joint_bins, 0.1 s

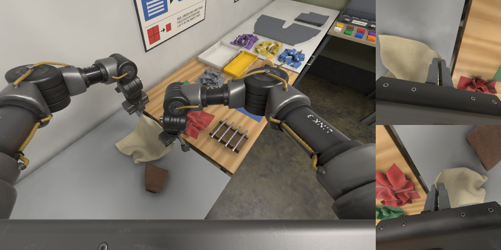R joints 78 -5 -101 86 -71 -22 132, 476 72 949, 19 14 -97, -73 69 -4, 4. L joints 80 21 -98 65 -73 -13 1, 634 243 944, 14 9 -99, 73 -68 4, 4. Torso joints 874. Base. Head 0 54. Camera 123 0 1559, 58 0 -81, 0 -100 0

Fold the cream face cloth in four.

139 126 123 133 128 137 133 0 138 132 118 142 132 135 141 0 128 128 128 128 128 128
